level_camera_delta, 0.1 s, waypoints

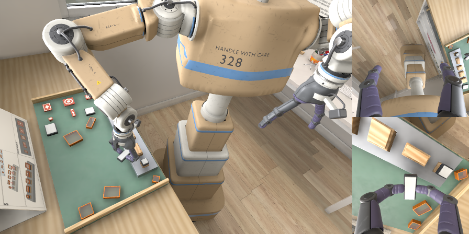R -88 708 419, 0 100 -1, 83 0 -55, 19, tips 0 -19 129, 0 17 130. L 362 381 361, 0 100 0, -100 0 -10, 126, tips 0 75 146, 0 -74 147. Base. Camera 767, 11 74 67, 99 -15 0

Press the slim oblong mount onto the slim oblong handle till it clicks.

R510495511500471500486t500515492i500476485 L499500499500500500500 B500500500
